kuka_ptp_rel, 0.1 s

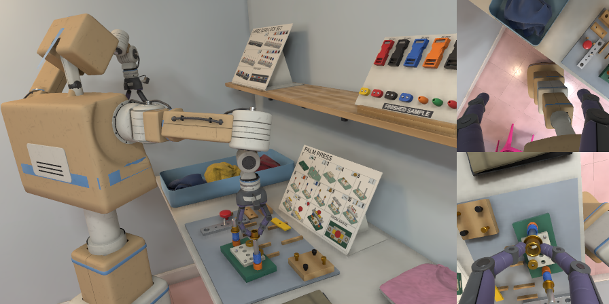R joints 85 91 -105 128 -73 -13 -4, 200 -464 926, 0 0 -100, -63 78 0, 17, tips 0 -17 146, 0 17 146. L joints 139 12 -112 87 -84 48 -111, 377 159 1237, 0 0 -100, 0 -100 0, 126, tips 0 75 146, 0 -74 147. Torso joints 589. Base. Camera -624 -977 1497, 78 55 -30, 54 -83 -10

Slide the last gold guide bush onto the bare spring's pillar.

R: PTP_REL {A1 -0.21, A2 -0.12, A3 -0.17, A4 -0.23, A5 0.36, A6 -0.16, A7 -0.17}
R: GRIP(2.4)
